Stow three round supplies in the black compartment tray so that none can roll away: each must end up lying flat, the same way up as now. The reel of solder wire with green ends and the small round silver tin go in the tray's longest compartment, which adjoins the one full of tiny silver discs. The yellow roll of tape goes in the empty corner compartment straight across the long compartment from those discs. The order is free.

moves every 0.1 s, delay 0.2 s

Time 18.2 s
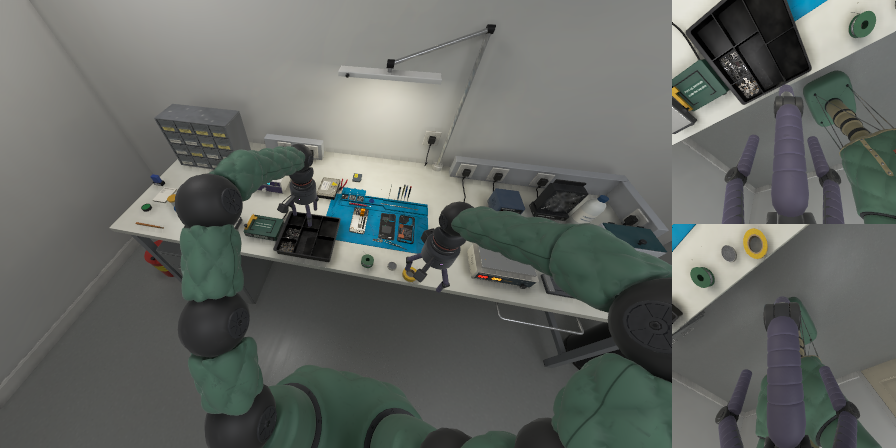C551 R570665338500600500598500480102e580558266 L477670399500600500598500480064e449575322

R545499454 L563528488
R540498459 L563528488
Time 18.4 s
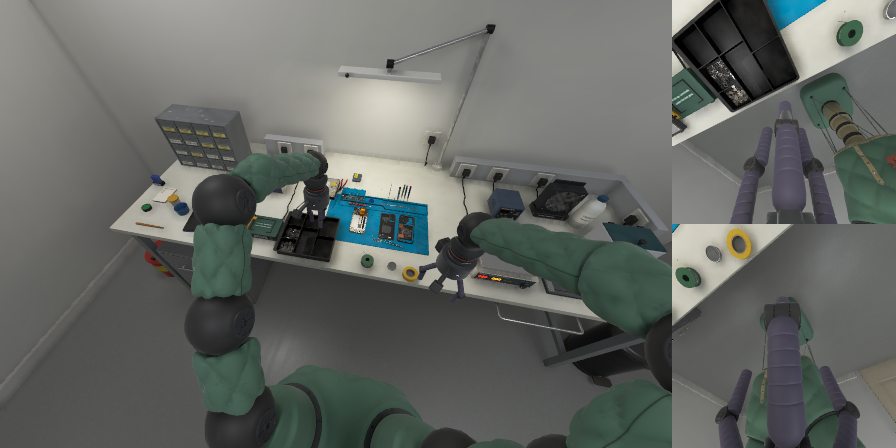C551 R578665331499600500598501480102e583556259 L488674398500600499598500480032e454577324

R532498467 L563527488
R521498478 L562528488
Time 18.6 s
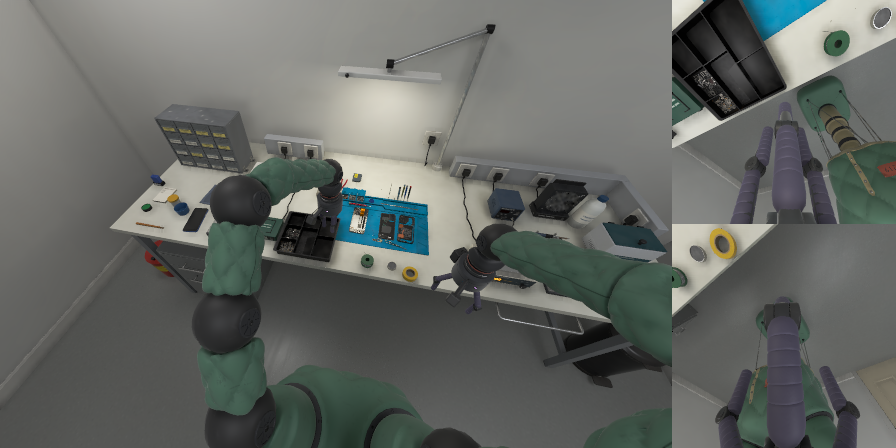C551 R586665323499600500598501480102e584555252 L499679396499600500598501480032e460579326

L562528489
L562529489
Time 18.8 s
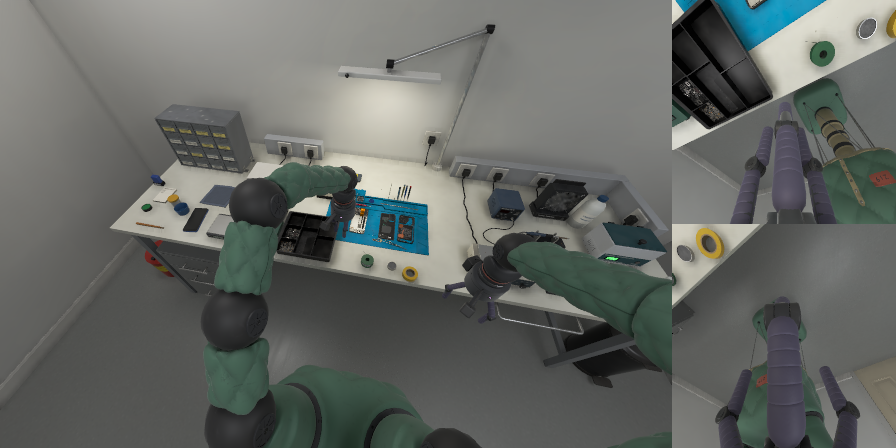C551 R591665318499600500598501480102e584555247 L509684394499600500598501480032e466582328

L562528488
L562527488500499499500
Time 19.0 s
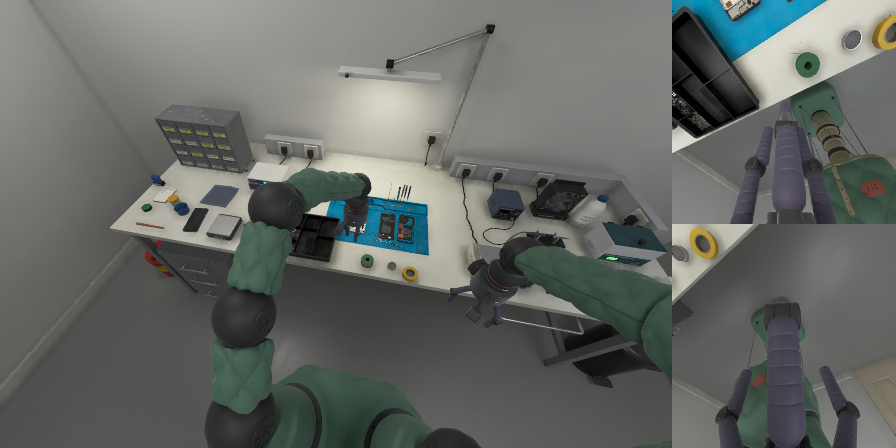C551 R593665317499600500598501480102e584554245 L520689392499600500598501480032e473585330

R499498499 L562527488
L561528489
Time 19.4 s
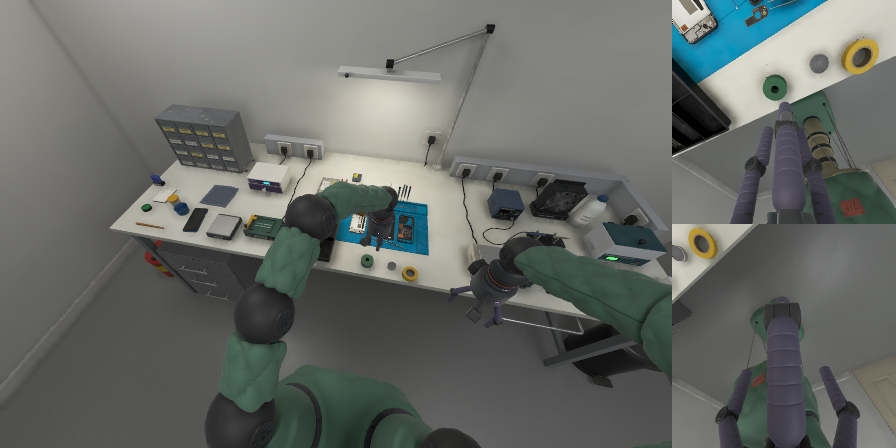C551 R593665317500600500598500480102e584554245 L541699389499600500598501481032e488595331

L558535489
L554539489
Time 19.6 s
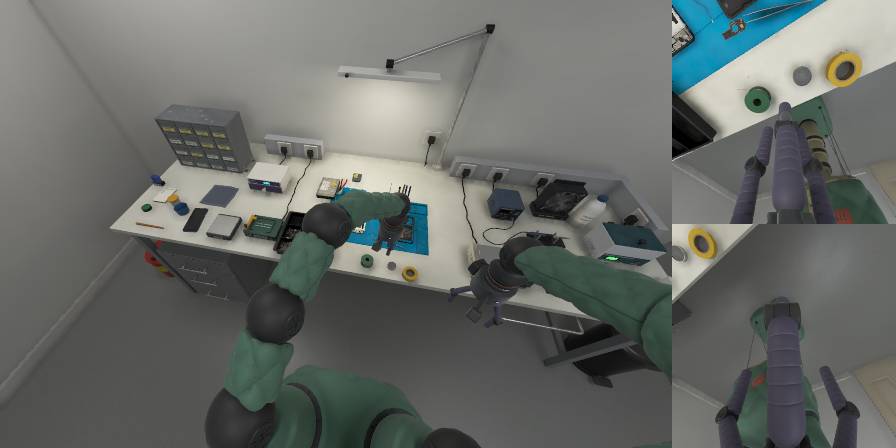C551 R593665317500600500598500480102e584554245 L552705387499600500598501481032e496601332

L550543490
L539543492
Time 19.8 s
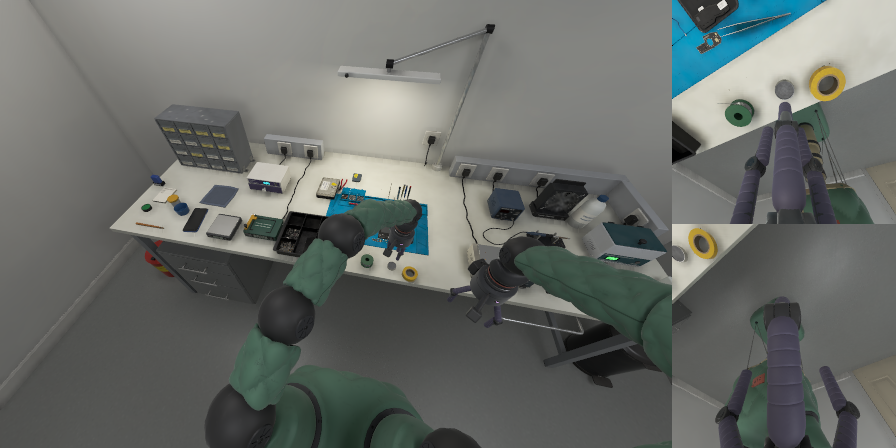C551 R593665317500600500598500480102e584554245 L562711386499600499598501481032e503609331

L526539494
L513527498
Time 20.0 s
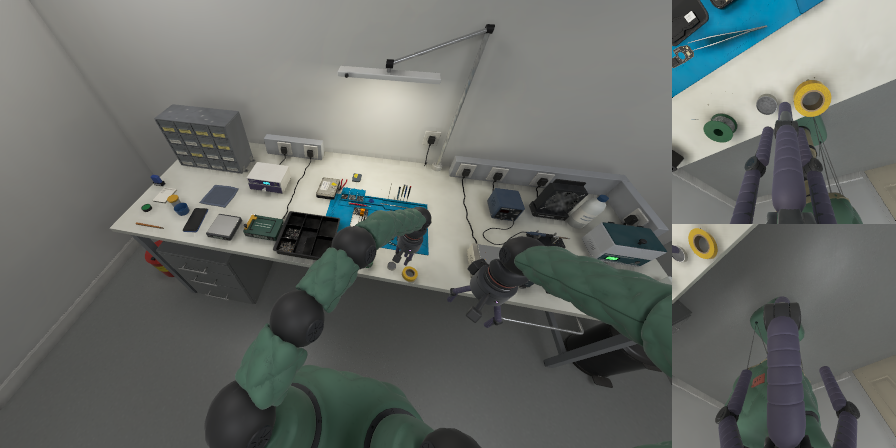C551 R592665317500600500598500480102e584554245 L570718384499600499598501481032e510618330

L504514499
hold
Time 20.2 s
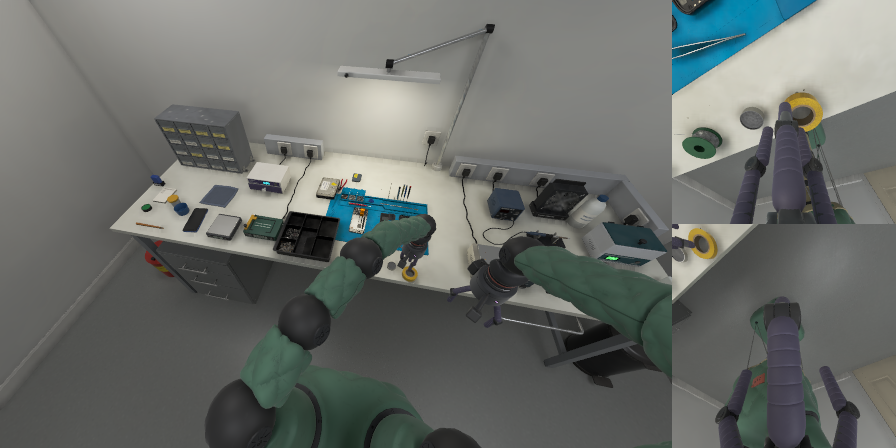C551 R592665317500600500598500480102e584554245 L574725383499600499598501481032e515627329

hold
hold
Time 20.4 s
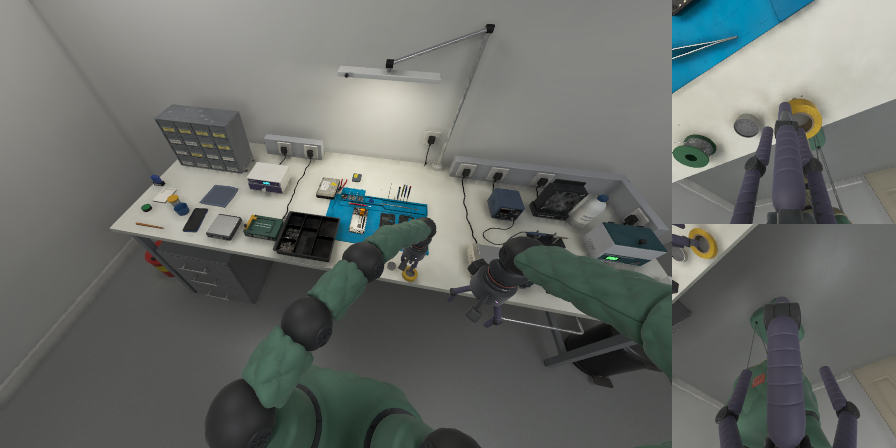C551 R592665317500600500598500480102e584554245 L575728383500600500598500481032e516631328

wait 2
R498497499 L497497499
R498497498
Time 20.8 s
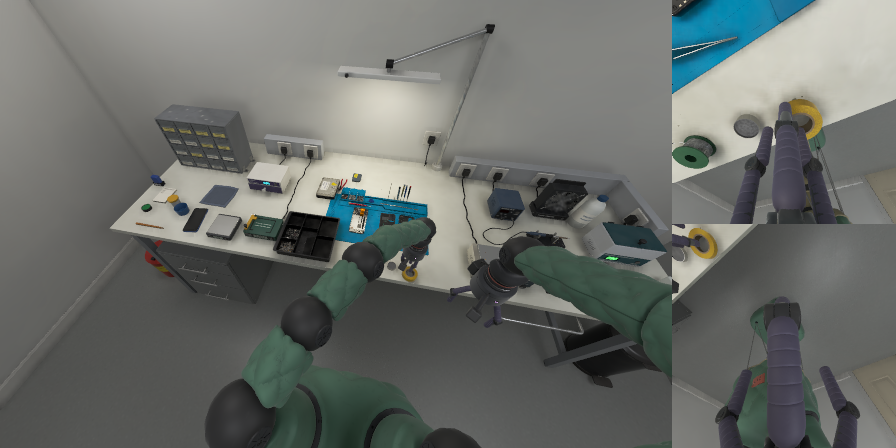C551 R592665317500600500598500480102e584554245 L575728383500600500598500481032e516631328

hold
L498497498
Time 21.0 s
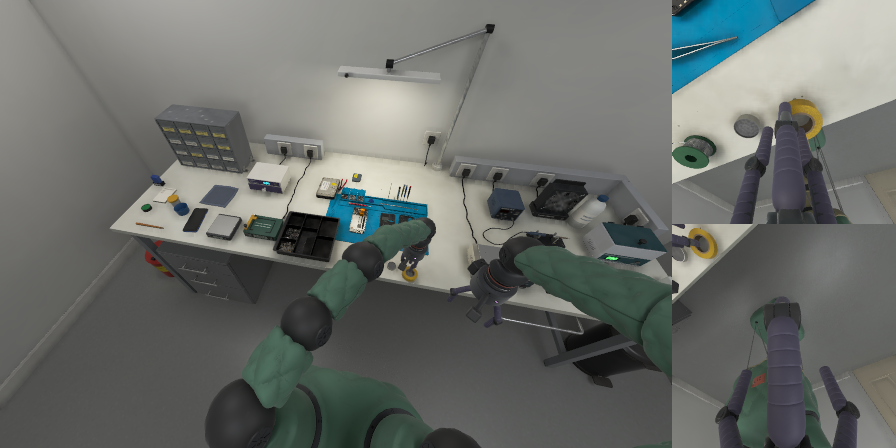C551 R592665317500600500598500480102e584554245 L575728383500600500598500481032e516631328

hold
hold
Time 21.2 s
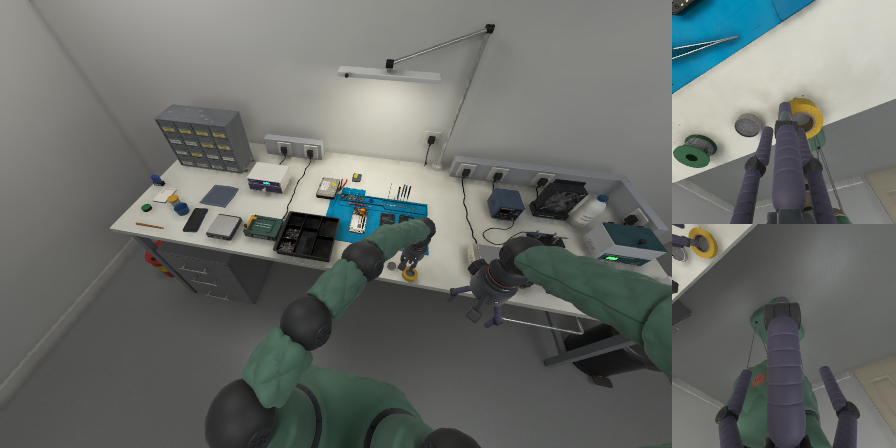C551 R592665316500600500598500480102e584554244 L575728383500600500598500481032e516631329

L499498499
L499502499
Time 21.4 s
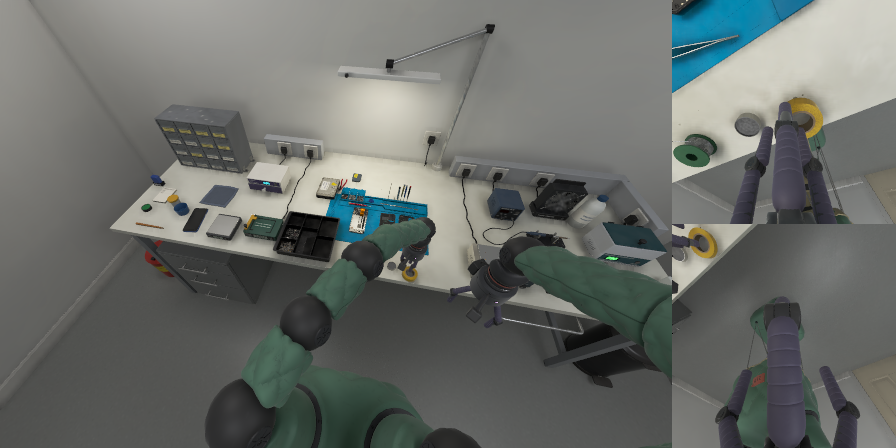C551 R592665316500600500598500480102e584554244 L575727383500600500598500481032e516630329

L500510500
L500516500
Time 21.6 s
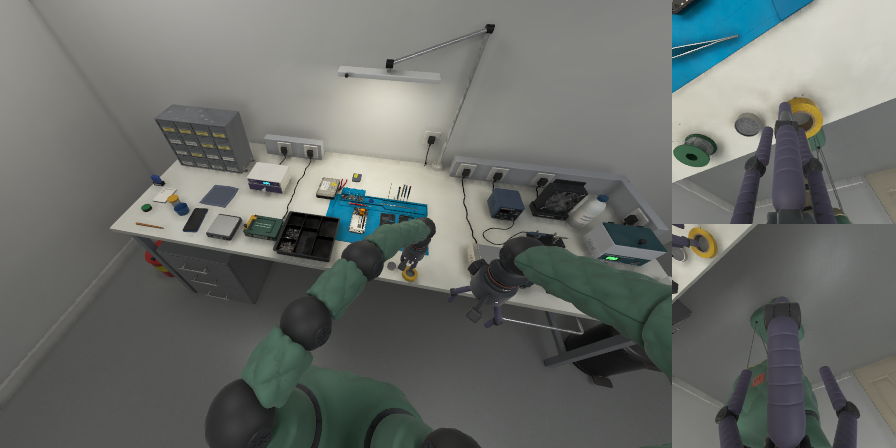C551 R592665316500600500598500480102e584554244 L575727383500600500598500481032e516630329

L500517500
L500513500
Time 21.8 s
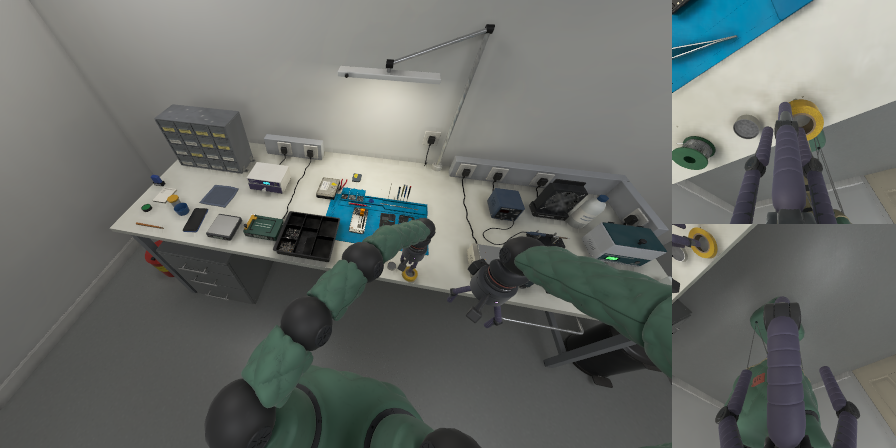C551 R592665316500600500598500480102e584554244 L575729383500600500598500481032e516632329

hold
hold
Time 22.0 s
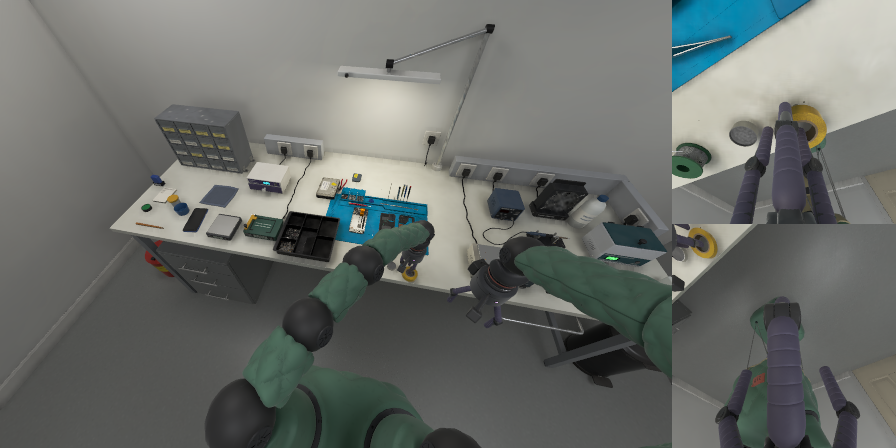C551 R592665316500600500598500480102e584554244 L575733383500600500598500481032e517635328

L498499499
hold
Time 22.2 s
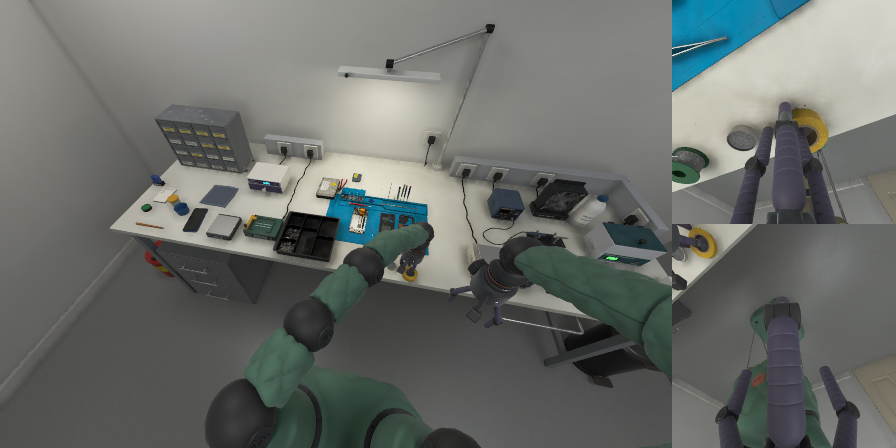C551 R592665316500600500598500480102e584554244 L576734384500600500598500481032e517637328

hold
L499498499500500500480
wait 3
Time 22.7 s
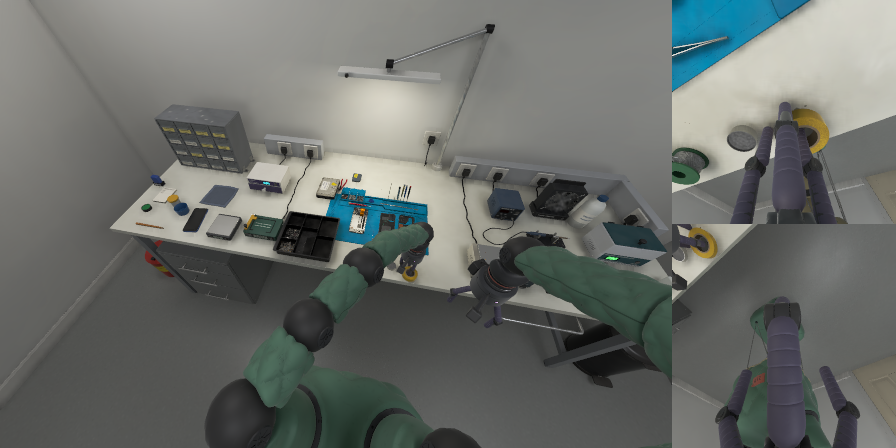C551 R592665316500600500598500480102e584554244 L575734384500600500598500481032e517637328

hold
hold
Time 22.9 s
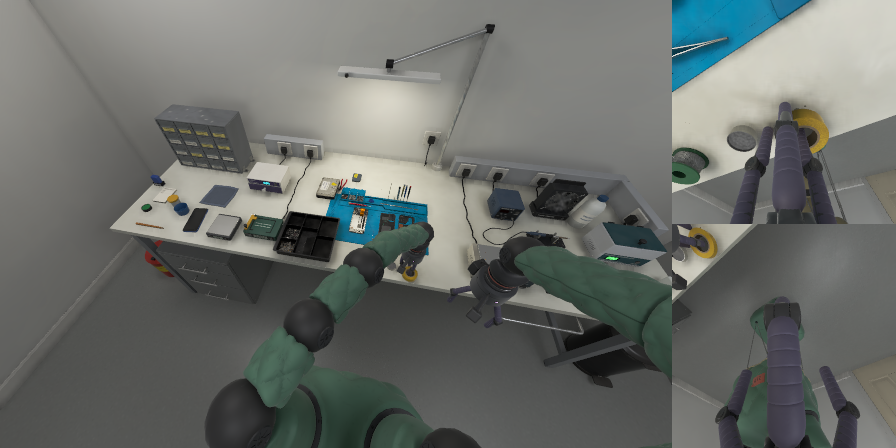C551 R592665316500600500598500480102e584554244 L576734384500600500598500481032e517638328

hold
hold
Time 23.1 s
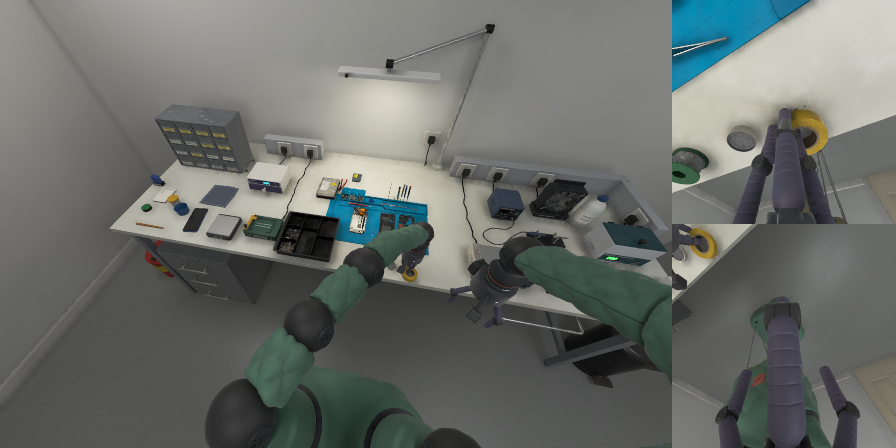C551 R592665316500600500598500480102e584554244 L576734384500600500598500481017e517638328

L498497499500500500495
L498486499
L498473499
L495458500
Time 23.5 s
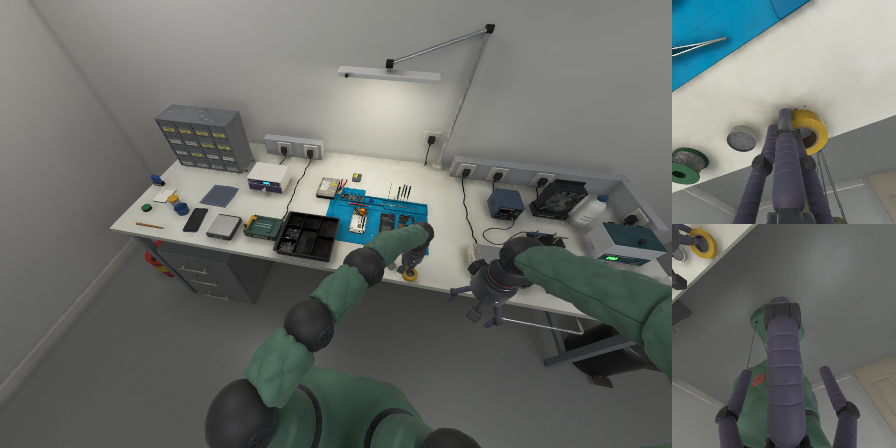C551 R592665316500600500598500480102e584554244 L576734384500600500598500481017e517638328

L489451502
L474456507
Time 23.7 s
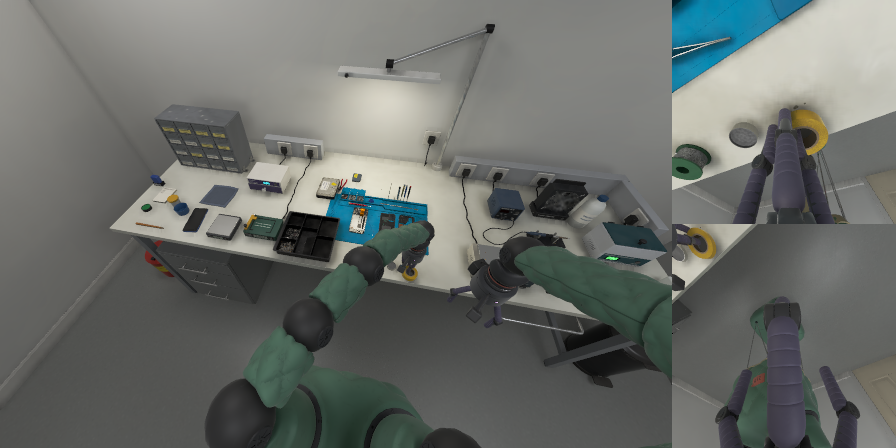C551 R592665316500600500598500480102e584554244 L575731384500600500598500481017e517635328

L459466512
L445480516
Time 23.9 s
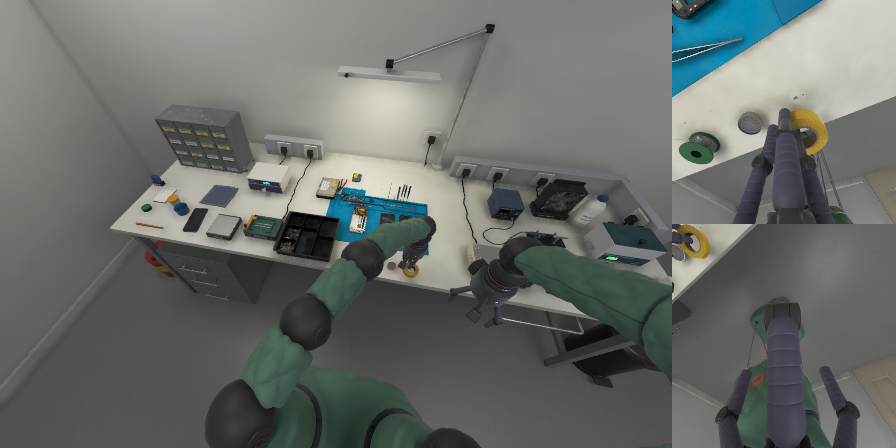C551 R592665316500600500598500480102e584554244 L574723384500600500598500481017e515627329

L438489519
L434495519
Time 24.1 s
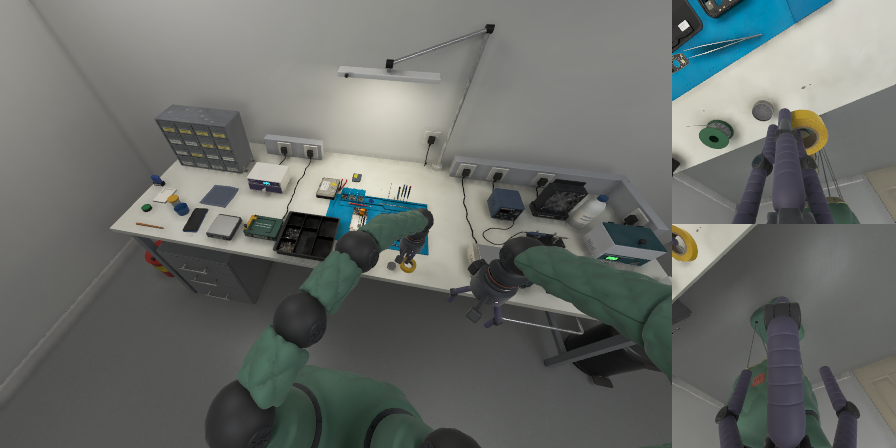C551 R592665316500600500598500480102e584554244 L569717386500600500598500481017e511620330

L434497520
L434498520
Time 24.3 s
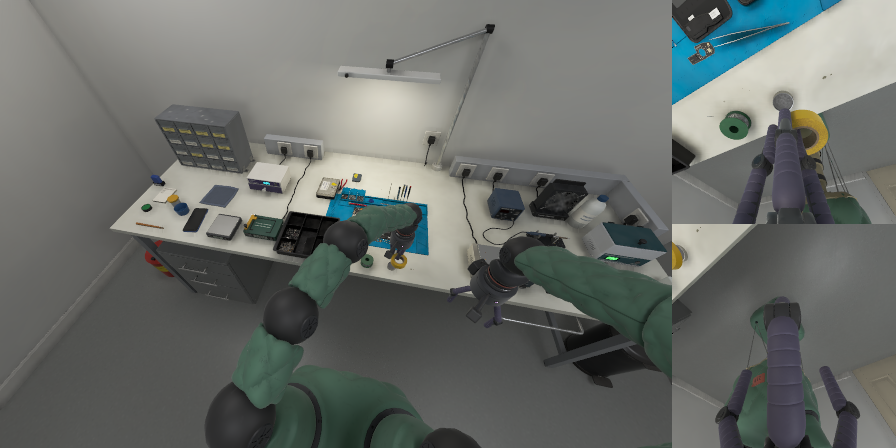C551 R592665316500600500598500480102e584554244 L559715389500600500598500481017e504614333

L434498520
L434499520
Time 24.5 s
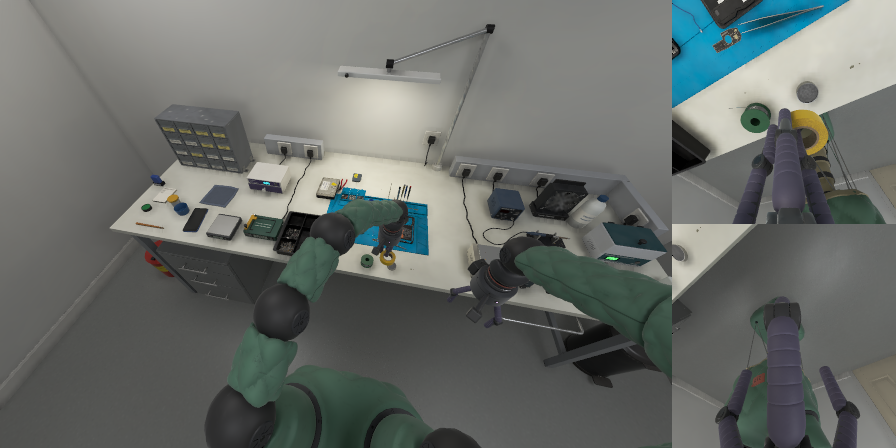C551 R592665316500600500598500480102e584554244 L548715392500600500598500481017e497611335

L434498520
L434498520
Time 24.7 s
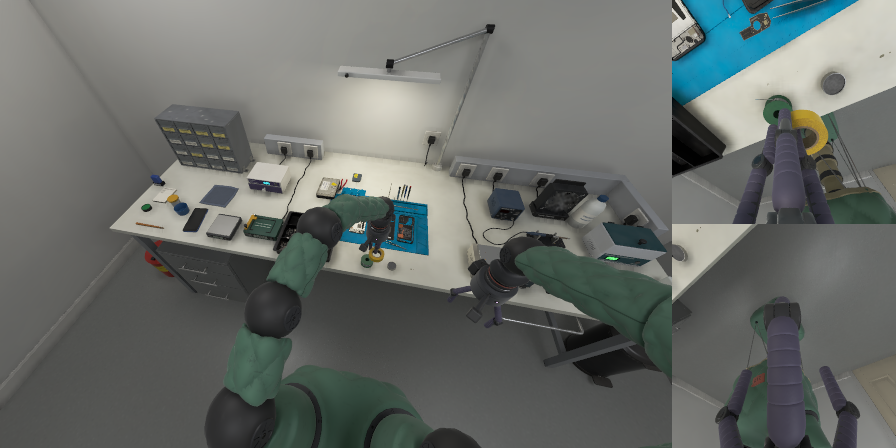C551 R592665316500600500598500480102e584554244 L537715396500600500598500481017e490609337

L434498520
L434498520
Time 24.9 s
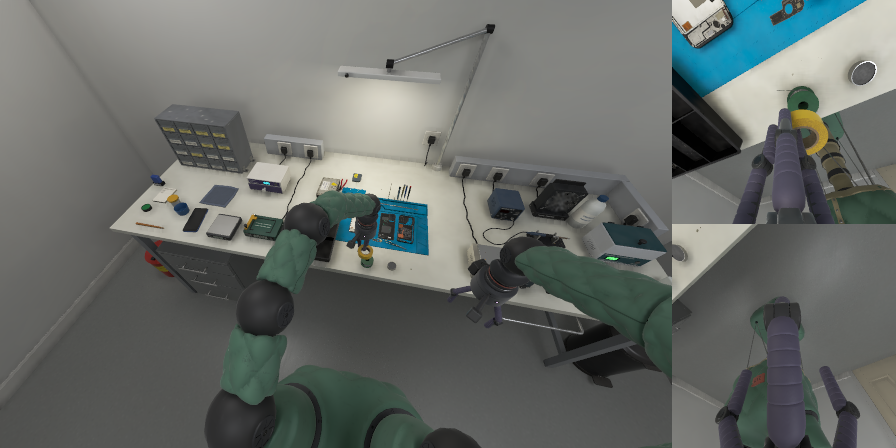C551 R593665316500600500598500480102e584554244 L526715399500600500598500481017e483607338

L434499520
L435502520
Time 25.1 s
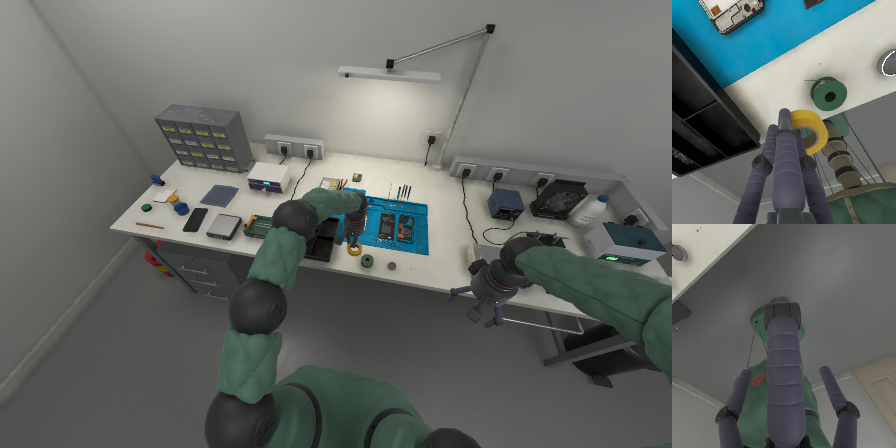C551 R593665316500600500598500480102e584554244 L515715403500600500598500481017e476607340

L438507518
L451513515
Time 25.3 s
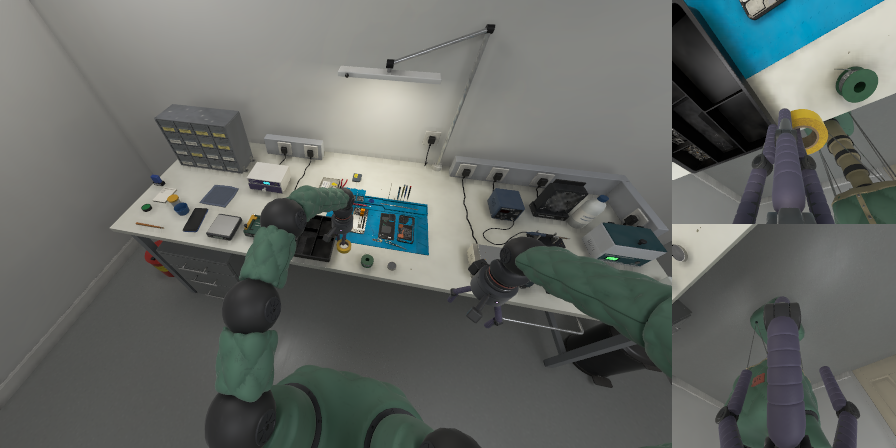C551 R593665316500600500598500480102e584554244 L507715406500600500598500481017e470607341

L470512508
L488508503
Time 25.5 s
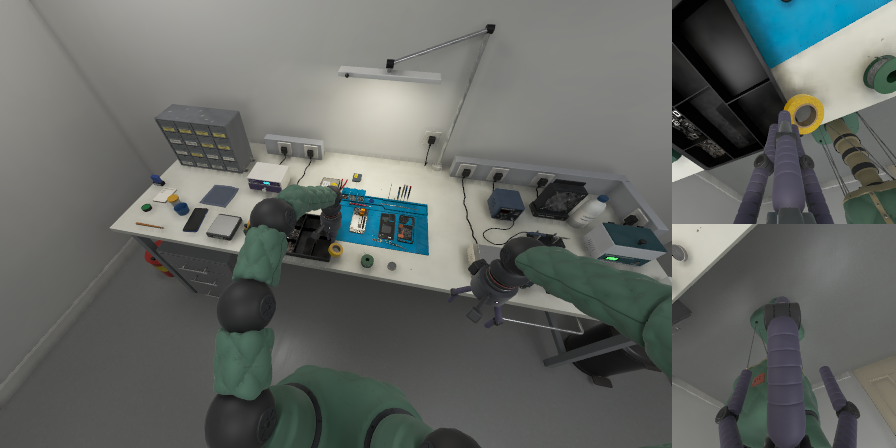C551 R593665316500600500598500480102e584554244 L496716409500600500598500481012e464608342

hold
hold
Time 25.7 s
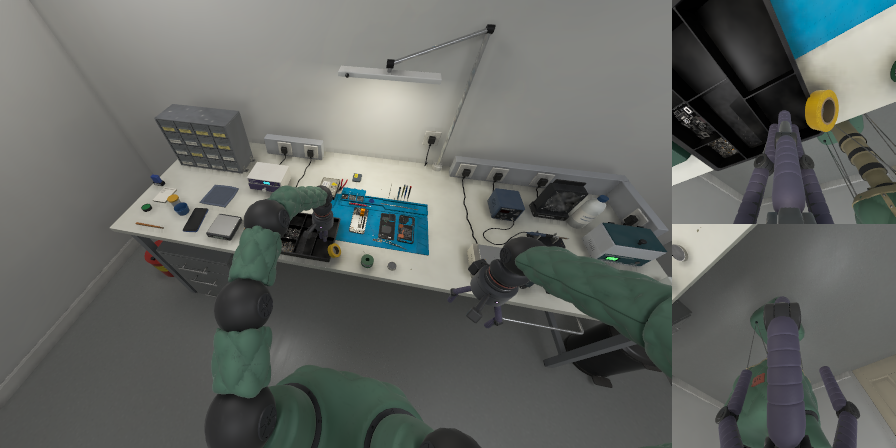C551 R593665316500600500598500480102e585554244 L487719412500600500598500481012e461610343

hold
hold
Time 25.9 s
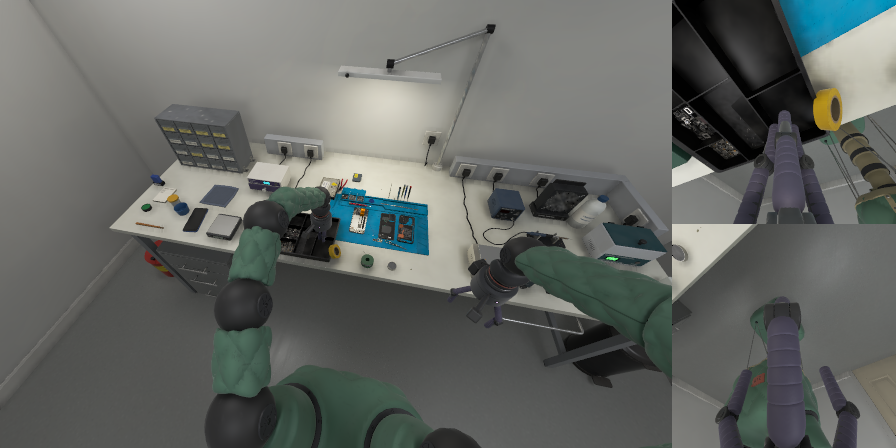C551 R593665316500600500598500480102e584554244 L486719412500600500598500481012e461611343

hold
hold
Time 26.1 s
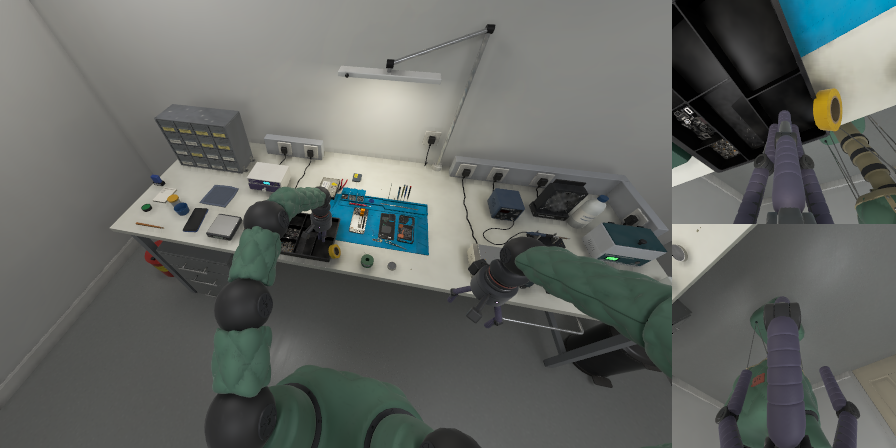C551 R593665316500600500598500480102e584554244 L486719412500600500598500481012e461611343

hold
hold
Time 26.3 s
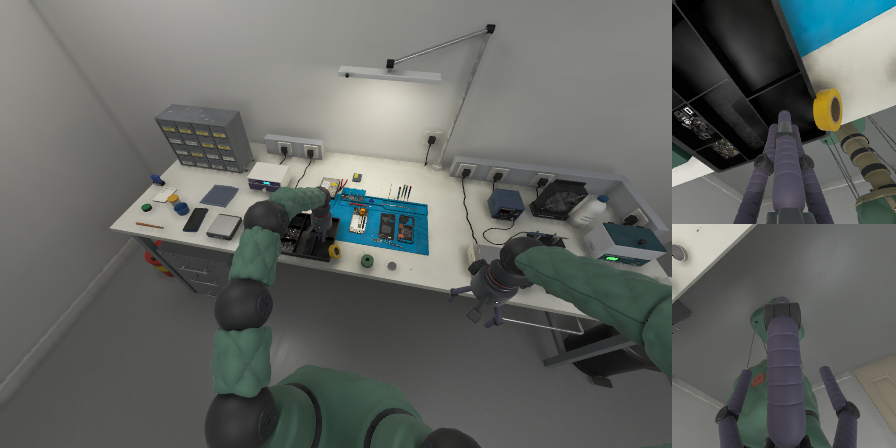C551 R593665316500600500598500480102e584554244 L486720412500600500598500481012e461611343

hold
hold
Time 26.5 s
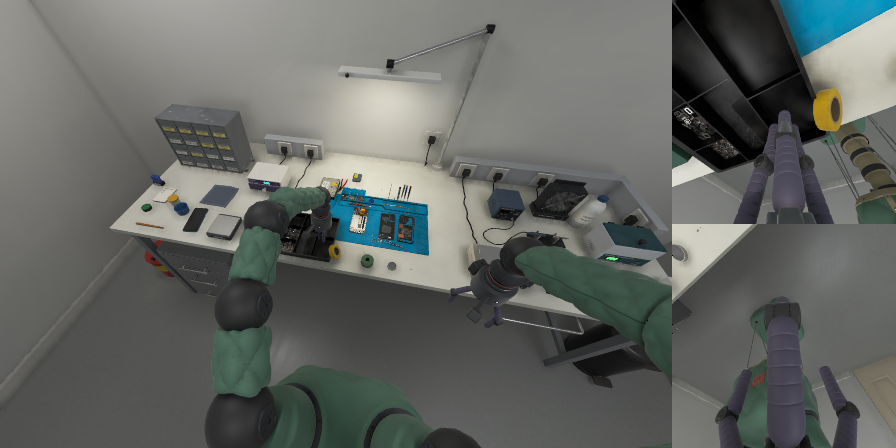C551 R593665316500600500598500480102e584554244 L486719412500600500598500481012e461611343

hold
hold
